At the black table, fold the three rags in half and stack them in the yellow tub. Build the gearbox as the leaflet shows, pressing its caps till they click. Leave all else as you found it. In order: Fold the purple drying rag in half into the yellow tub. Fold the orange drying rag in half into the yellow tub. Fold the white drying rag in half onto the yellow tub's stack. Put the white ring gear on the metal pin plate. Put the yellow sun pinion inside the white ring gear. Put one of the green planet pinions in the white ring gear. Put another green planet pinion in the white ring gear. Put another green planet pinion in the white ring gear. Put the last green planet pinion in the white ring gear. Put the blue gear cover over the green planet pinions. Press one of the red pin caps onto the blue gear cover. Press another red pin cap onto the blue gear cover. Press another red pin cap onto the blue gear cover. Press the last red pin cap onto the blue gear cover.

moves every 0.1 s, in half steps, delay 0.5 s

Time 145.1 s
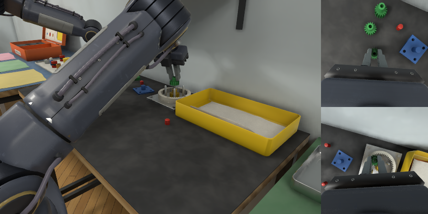C524 R511563452519591537589500453016e496505351 L452575481523591535584500445016e368493438

R498508498
R498510498
R498510498
R498510498
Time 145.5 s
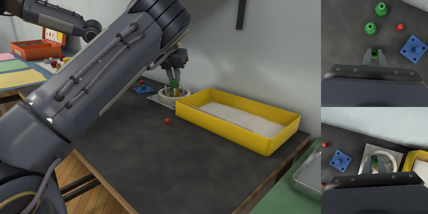C524 R511565452519591537589500454016e496505351 L452575481523591535584500445016e368493438

R498508498
R498508498
R498508498e508512501
R498510498
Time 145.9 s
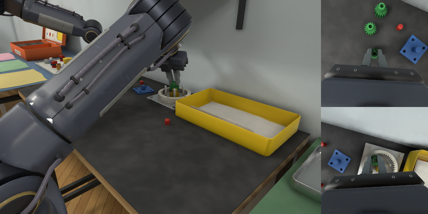C524 R511567451519591537588500453016e496506351 L452575481523591535584500445016e368493438

R498510498
R498510498
R498508498
hold
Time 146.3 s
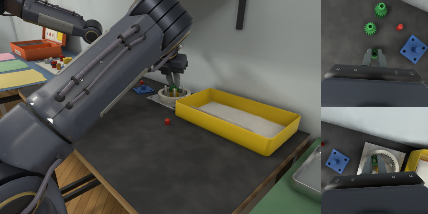C524 R511570451520591537589500453016e497506351 L452575481523591535584500445016e368493438

hold
R500498498500500500500
hold
hold
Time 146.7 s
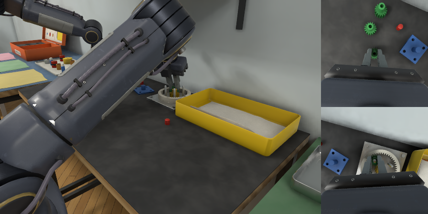C524 R511572451520591538588500453016e498508351 L452575481523591535584500445016e368493438

hold
R500498498500500500511
hold
hold
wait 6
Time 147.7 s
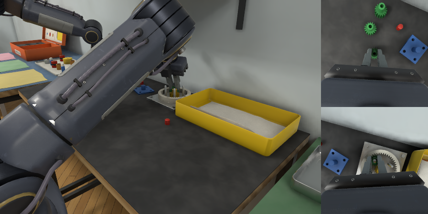C524 R511572452520591537588500453019e498508351 L452575481523591535584500445016e368493438

hold
R498498498
R498496496
R497490494
R497480494
R497472494
R497468492
R497472492
R497478494
R498486496
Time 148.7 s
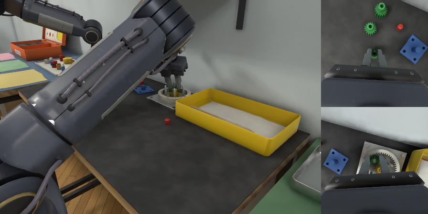C524 R511571451520591537588500453027e498507351 L452575481523591535584500445016e368493438

hold
hold
R500498498
hold
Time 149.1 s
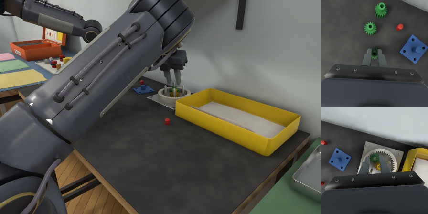C524 R510565450520591538589500453027e497505350 L452575481523591535584500445016e368493438

hold
R494496479500502502500 L500482498
R487494461500506502500 L500464496
R482490438500512500500 L503444494
R477490426500514498500 L507438493500504500500
R477492418500512500500 L522446484500512500500
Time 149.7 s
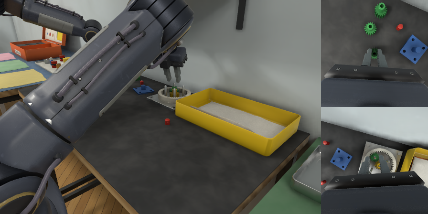C524 R510564450520591537588500453027e496504349 L452575481523591535584500445016e368493438

R483496416500510500500 L539462473500520500500
R487500417500510500500 L553480465500526500500
R490500415498510500500 L560486459500530500500
R489500417498508502500 L562490455500532498500
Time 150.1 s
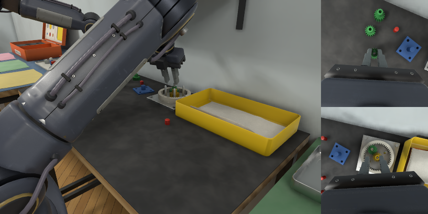C524 R507563441521591536586500448027e497499343 L452567480523591535584500445016e367491436

R489500417500508502500 L564492456500532498500
R489502419500508500500 L566494456500530500500
R489502423500508500500e483478442 L570492454502530500500e547526518
R490504433498506500500 L573494452502524500500
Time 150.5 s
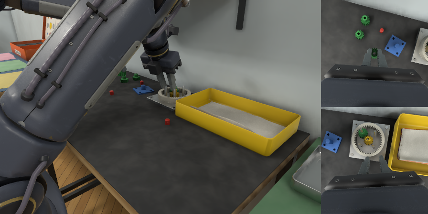C524 R504562424525590535581500442027e495489329 L461560475528591531574500433016e370491436

R493504447498506500500 L570496454500518498500
R491506461500506500500 L572496456500510498500
R493506471500506502500 L570496460500506498500
R494506477500506502500 L572498458
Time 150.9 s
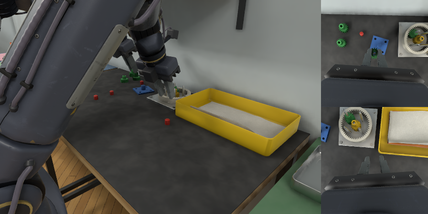C524 R502562407526590533578500437027e491483316 L474559466534591524557500418016e376494438

R494506481 L572498460500500500500
R493506483500504500500 L572498460
R493506483500504500500 L570498460
R491506483500506500500 L570498460
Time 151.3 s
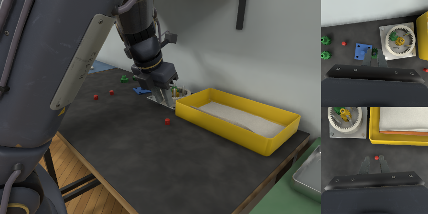C524 R500564397528591532575500434027e488479307 L490558457537591520548500412016e388498440

R491506483 L568498462
R491508485500504498500 L551502470e556526479
R495508490 L532504481
R494506495 L515502491
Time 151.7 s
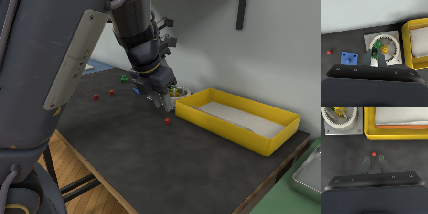C524 R500565393528591531573501431027e486478305 L505558449537591520547500412016e403502437

hold
hold
hold
hold
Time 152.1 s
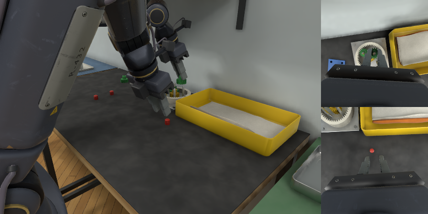C524 R498567390530591530570501429027e485477303 L518559443537591520547500412016e417506431

hold
L496498500
R498498502
hold
hold
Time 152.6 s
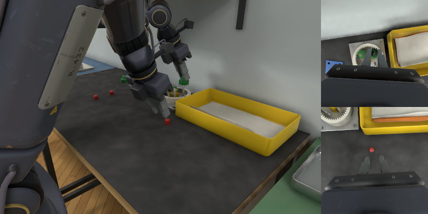C524 R498568390530591530570500429027e485477303 L519559442537591520547500412016e419507431

hold
L498500500
L500504500
L500508500500498502500
L500510500
L498510500
L498508500
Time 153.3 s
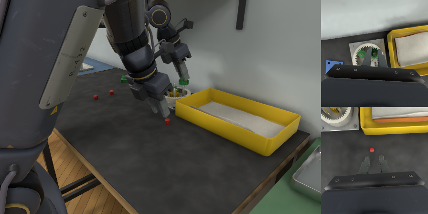C524 R498568390530591530570500429027e485477304 L519559442537591520547500412016e418507431

L498508500
L498510500
L498510500
L498510500
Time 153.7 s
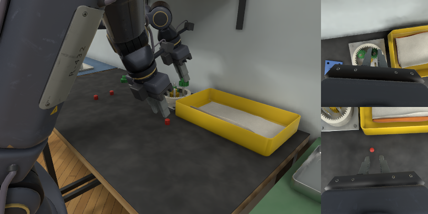C524 R498568390530591530570500429027e485477304 L519561442536591520548500412016e419508431

L498508498
L498508498
L498508498
L498510500
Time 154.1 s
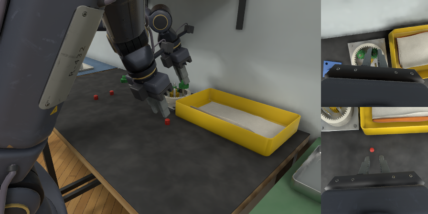C524 R498568390530591530570500429027e485477304 L519563442536591520548500412016e419509431

L498510500
L498510500
L498508500
L498510500
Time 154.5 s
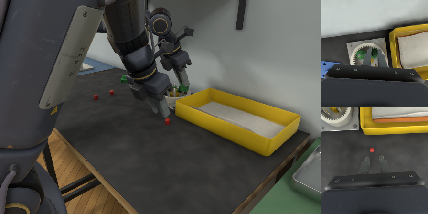C524 R498568390530591530570500429027e485477304 L519565442536591520548500412016e419509432

L498510500
L498510500
L498508500
L498510500
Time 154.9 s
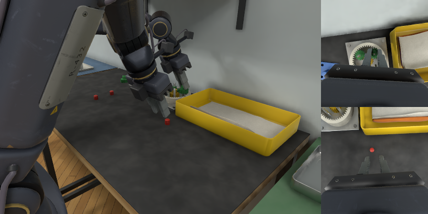C524 R498568390530591530570500429027e485477304 L519567442537591520548500412016e419510432

L498508500
L498508498
L498508498
hold
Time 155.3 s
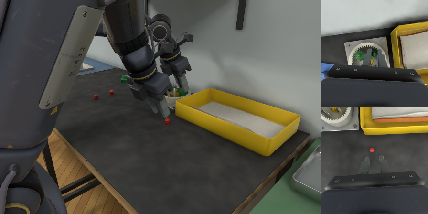C524 R498568390530591530570500429027e485477304 L519570442537591520548500412016e420511432

L498498500500500500500
hold
hold
hold
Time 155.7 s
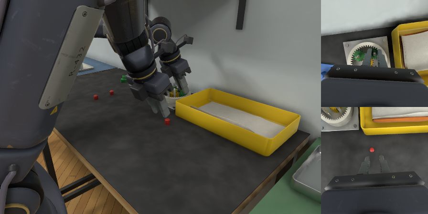C524 R498568390530591530570500429027e485477304 L519571442537591520548500412016e419511433

hold
hold
L498498498500500500511
hold
hold
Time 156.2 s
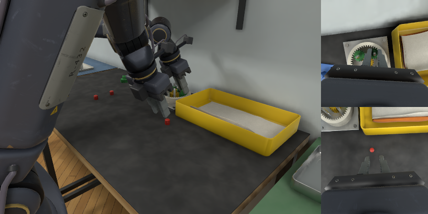C524 R498568390530591530570500429027e485477304 L519571442537591520548500412016e419511433

hold
hold
hold
hold
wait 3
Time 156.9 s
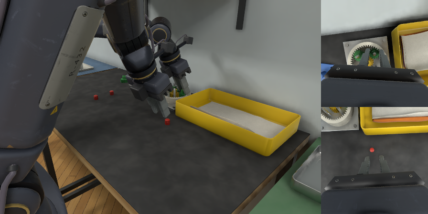C524 R498568390530591530570500429027e485477304 L519571442537591520548500412027e419511433

hold
L498492500
L496486498
L494476495
L492474495
L492470497
L492472497
L494478497
L496486498
hold
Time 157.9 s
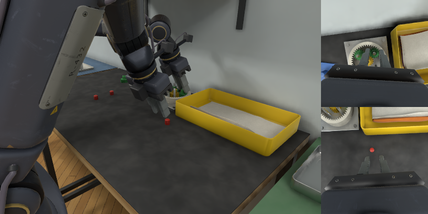C524 R498568390530591530570500429027e485477304 L519568442537591520548500412027e418509432

L498494500
hold
hold
L481498508500498500500
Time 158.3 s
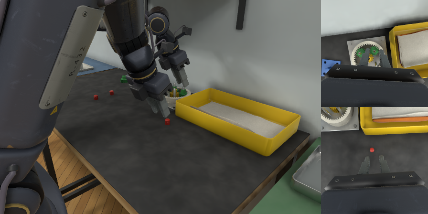C524 R498568390530591530570500429027e485477304 L518564441537591520548500412027e418507432

L464496519500494500500
L443494533500490500500
L434492538500490500500
L432494546500488500500
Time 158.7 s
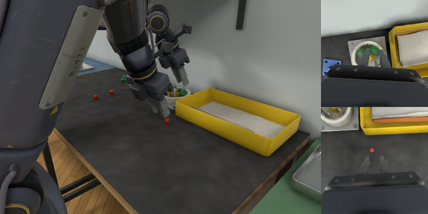C524 R498568390530591530570500429027e485477304 L518563441537591520548500412027e418507431

L433496550500490500500e444488523
L435498556500490500500
L438500559500490500500
L440500559500492500500
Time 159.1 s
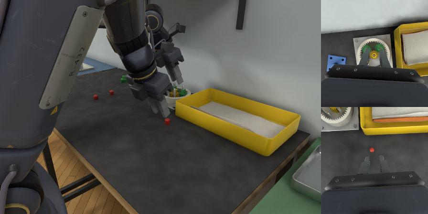C524 R498568390530591530570501429027e485477304 L511562445536591522551500414027e412504434

L442500559500492500500
L440500563500492500500
L442502561500492500500
L442502563500492500500
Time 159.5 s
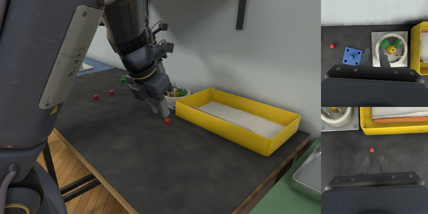C524 R498568390530591530570501429027e485477304 L497562456535591525558500418027e399500438

L444502559500492500500
L442502563500492500500e463508513
L444502561500492500500e465510513
L442504563500492500500e467510511
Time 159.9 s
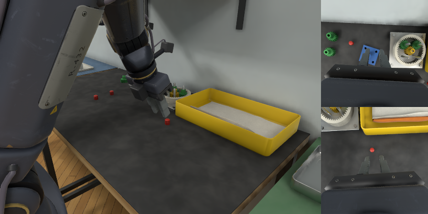C524 R498568390530591530570501429027e485477304 L485562468533591527563500422027e389499440

L444506561500492500500e471508509
L444514559500492500500e473510510
L451522552500492500500e479514512
L469530531
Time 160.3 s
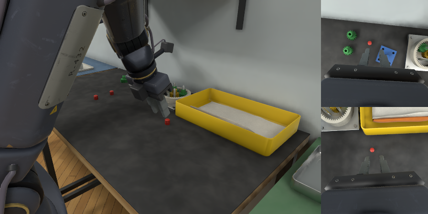C524 R498568390530591530570500429027e485477304 L473563481532591528567500426027e380499442

L489530511
L498522498
hold
hold
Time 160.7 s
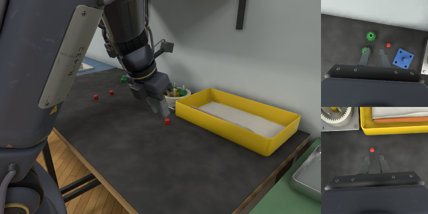C524 R498568390530591530570500429027e485477304 L462565494530591530571499430027e374500444

hold
hold
hold
L502496496
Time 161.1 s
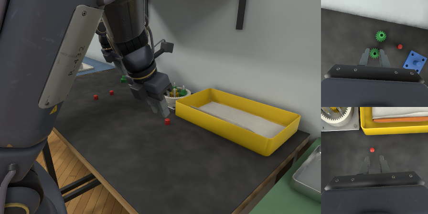C524 R498568390530591530570500429027e485477304 L458571498529591530573499431027e372503446

hold
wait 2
L498500498
L498504498
L498508498
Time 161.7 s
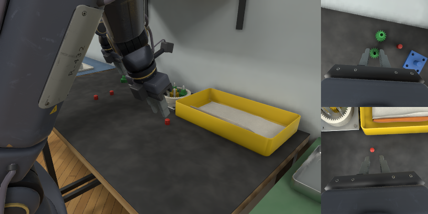C524 R498568390530591530570500429027e485477304 L458571498529591530573500431027e372503445

L498510498
L500510498502500500500
L500508500
L500508498
L498508498
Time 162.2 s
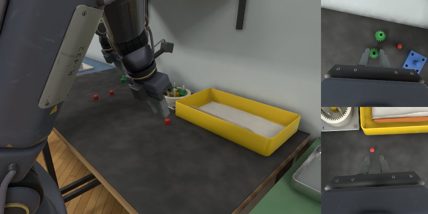C524 R498568390530591530570500429027e485477304 L458571498529591530573500431027e372503445

L498508498
hold
hold
hold
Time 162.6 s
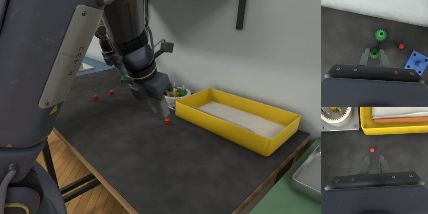C524 R498568390530591530570500429027e485477304 L458573498529590531572500431027e372503446

L500498498500500500473
hold
hold
L498498498
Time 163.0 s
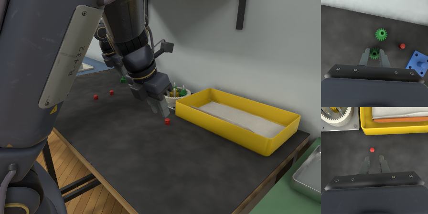C524 R498568390530591530570500429027e485477304 L458575498529590531573500431027e372504446

hold
hold
hold
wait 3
R499498492 L500478498
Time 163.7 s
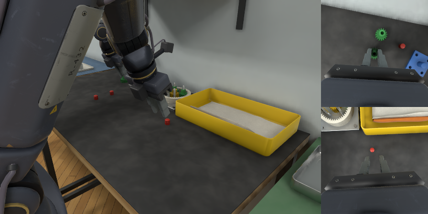C524 R498568390530591530570500429027e485477304 L458575498529590531573500431016e372504446

R499498486 L502456496
R498500480 L507434487500498500500
R496500478 L516430475500496500500
R496500478 L530448455500492502500
R498498480 L544468438500490502500
R499500484 L551486428500488500500
R499498486 L551492424500488500500e539490487
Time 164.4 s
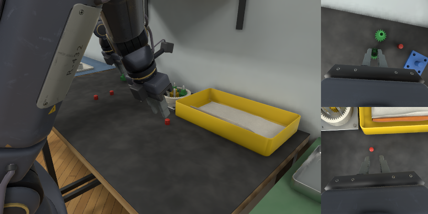C524 R498567389530591530570500429027e484477302 L458571498529591531573500431016e372502445

R497498486 L553494422502488500500
R497498484 L551496424500490500500
R497500484 L551496426500490500500
R497500486 L551496426500490500500
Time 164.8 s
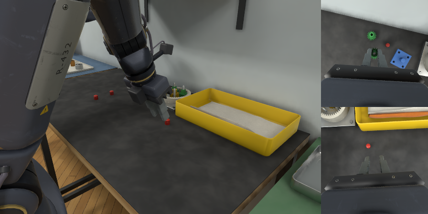C524 R498568385530591530570500429027e482476299 L464561490527591532576501435016e376497441

R497498486 L553494426500490500500
R497498488 L553496428500490500500
R497498488 L557496429500492498500
R499500490 L558498431e560514479
